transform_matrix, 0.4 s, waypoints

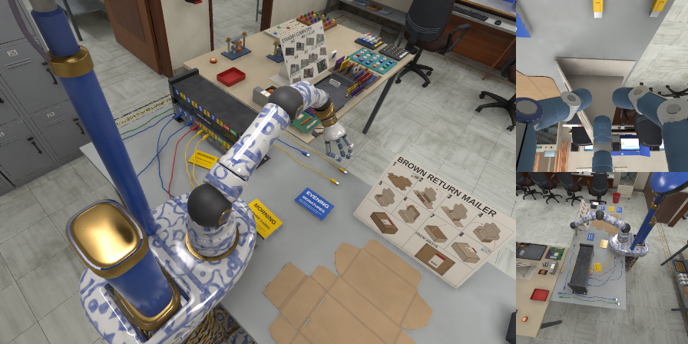R 669 -100 162, 6 -65 -76, 89 -31 33, 22, tips 0 -19 146, 17 10 147, -16 10 147. Base. Camera -170 -310 944, 51 38 -77, 67 -73 8
matrix: 0.446 0.893 0.059 0.669 0.700 -0.307 -0.645 -0.100 -0.558 0.329 -0.762 0.162; gripper: 0.022; thumb: 0.000 -0.019 0.146; index: 0.017 0.010 0.147; middle: -0.016 0.010 0.147
base: 0.000 0.000 0.000

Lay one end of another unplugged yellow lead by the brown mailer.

matrix: 0.450 0.891 0.059 0.669 0.701 -0.311 -0.642 -0.102 -0.554 0.330 -0.764 0.050; gripper: 0.023; thumb: 0.000 -0.020 0.147; index: 0.018 0.010 0.146
